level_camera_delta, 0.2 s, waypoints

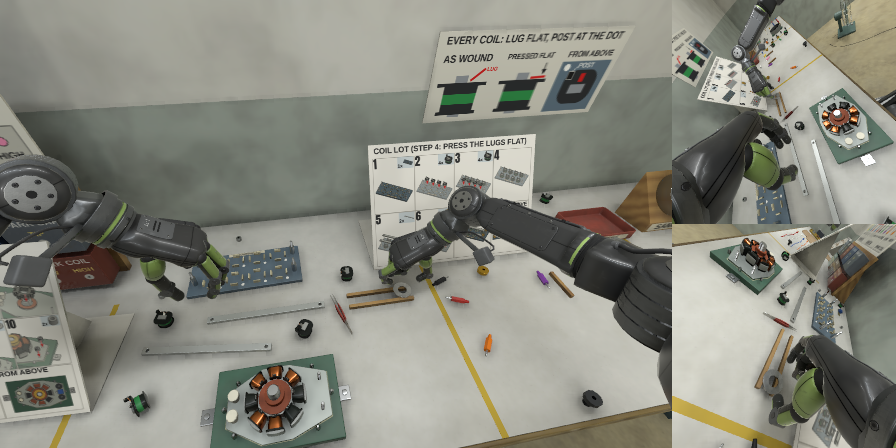R 153 542 418, 0 100 1, -99 0 -14, 33, tips 15 13 110, 15 80 110, 6 43 74, -10 40 66, -21 39 60. L -215 377 276, -1 100 -1, -96 -1 -26, 33, tips 15 -23 124, 24 -70 125, 6 -71 125, -10 -40 66, -22 -39 59. Base. Head 6 41. Camera 1383, 0 66 75, 100 0 0

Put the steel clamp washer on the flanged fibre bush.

R499519500500500500501t500500500i500500500m500500500r500500500l500500500 L500500500500500500499t500500500i500500500m500499500r500500499l500500499 B500500500 E501500
